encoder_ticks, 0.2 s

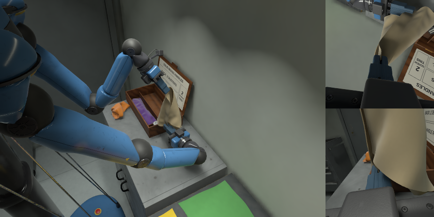R joints 3 33 29 85 -99 -118, 548 -20 148, -12 99 0, 99 12 0, 2. L joints -23 26 123 9 -114 -147, 544 -12 371, 47 -35 -81, 2 92 -39, 2. Torso joints 844. Base. Camera 171 -632 880, 38 66 -65, 87 -50 0
2081,2429,2380,3019,922,710,2,1791,2345,3445,2150,756,378,2,844,0,0,2048

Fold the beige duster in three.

2081,2429,2381,3019,922,710,5,1790,2345,3445,2150,756,377,1,844,0,0,2048
